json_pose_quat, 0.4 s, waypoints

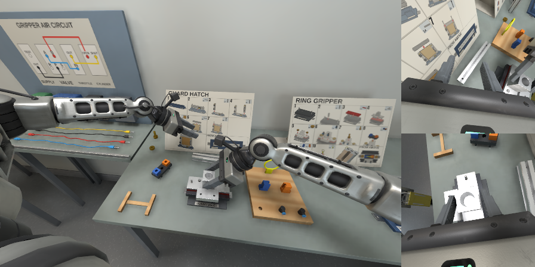R 377 111 98, -18 63 -76, 96 28 0, 50. L 514 229 169, 48 -63 -61, -79 -61 0, 52. Base. Head 22 38. Camera 120 33 495, 73 30 -61, 38 -92 0
{"right": {"position": [0.377, 0.111, 0.098], "rotation": [0.277, -0.564, -0.749, -0.209], "gripper": 0.050}, "left": {"position": [0.514, 0.229, 0.169], "rotation": [0.197, 0.805, -0.395, 0.397], "gripper": 0.052}, "base": [0.000, 0.000, 0.000], "head": [0.392, 0.658]}

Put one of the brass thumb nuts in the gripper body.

{"right": {"position": [0.383, 0.087, 0.126], "rotation": [0.277, -0.568, -0.746, -0.210]}, "left": {"position": [0.503, 0.296, 0.151], "rotation": [0.162, 0.820, -0.465, 0.292]}}
